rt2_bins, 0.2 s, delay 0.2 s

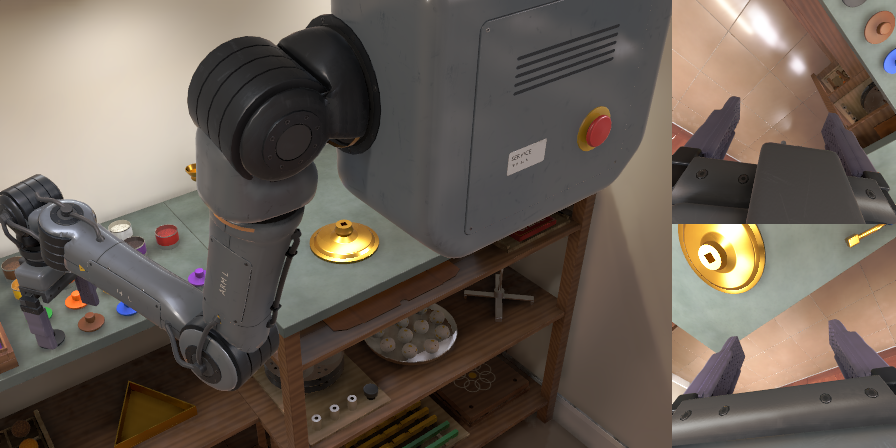R 442 -254 173, -8 19 -98, -47 -87 -14, 94. L 460 400 170, 0 0 -100, 57 -82 0, 94. Base. Camera -487 516 898, 70 -45 -56, -57 -82 -3

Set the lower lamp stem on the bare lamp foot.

0 139 127 133 117 122 162 0 128 128 128 128 128 128 0 128 128 128
